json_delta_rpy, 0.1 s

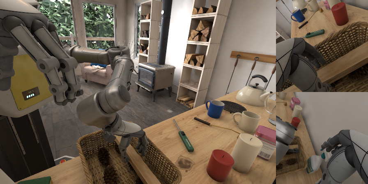R 489 -303 392, 0 0 -100, 100 0 0, 104, tips 9 -10 133, 25 112 135, 7 113 135, -11 113 131. L 613 -128 77, 9 -9 -99, -72 -70 -1, 47, tips 13 -19 134, 25 -82 136, 6 -83 136, -11 -83 131. Camera 680 -462 473, -17 90 -40, 98 20 4

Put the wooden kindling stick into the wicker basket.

{"left": {"position": {"x": -0.7, "y": 0.5, "z": 19.4}, "grip": 0.49, "thumb": {"thumb_x": -1.1, "thumb_y": 2.7, "thumb_z": 0.0}, "index": {"index_x": 0.0, "index_y": -3.0, "index_z": 0.0}, "middle": {"middle_x": 0.0, "middle_y": -3.0, "middle_z": 0.0}, "ring": {"ring_x": 0.0, "ring_y": -3.0, "ring_z": -0.5}}}
